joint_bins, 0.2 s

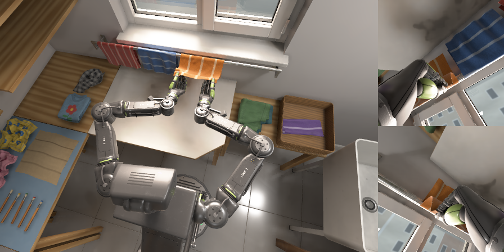R joints 97 28 -96 102 21 -73 -91, 651 -90 1072, 94 0 35, 35 1 -94, 0, tips 14 38 125, 18 49 125, 4 47 126, -12 47 122, -28 49 110. L joints 101 30 -102 102 23 -69 -88, 656 106 1070, 94 -1 35, -35 0 94, 0, tips 14 -40 125, 22 -48 125, 4 -47 125, -13 -47 122, -28 -49 110. Torso joints 330. Base. Camera 59 -168 1887, 36 16 -92, 25 -97 -7

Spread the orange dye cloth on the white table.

137 130 135 132 143 124 120 0 128 128 128 128 128 128 128 128 128 128 128 128 128 128 128 138 130 134 132 143 124 119 0 128 128 128 128 128 128 128 128 128 128 128 128 128 128 128 128 128 128 128
